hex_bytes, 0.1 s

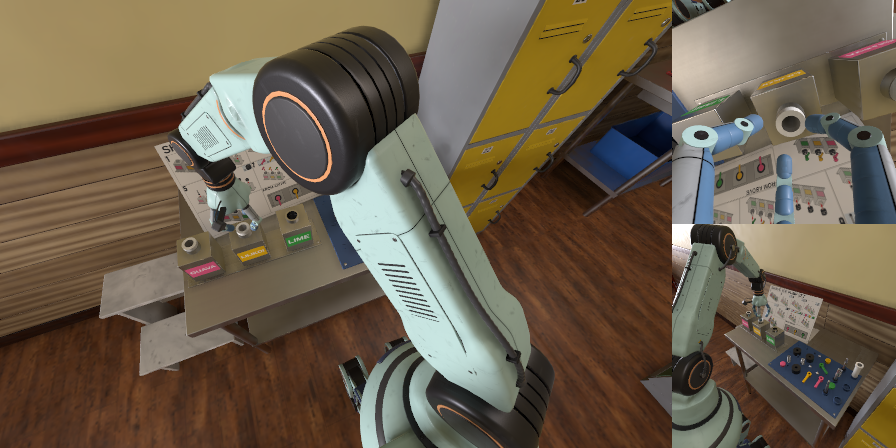R -240 551 371, 0 100 1, -88 0 47, 50, tips 0 -33 147, 29 17 146, -28 17 147. Base. Head -21 57. Camera 703, 0 84 55, 100 0 0

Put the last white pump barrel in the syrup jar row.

71B76E7AE800800800A4C800800800800800800800800800800800800800800
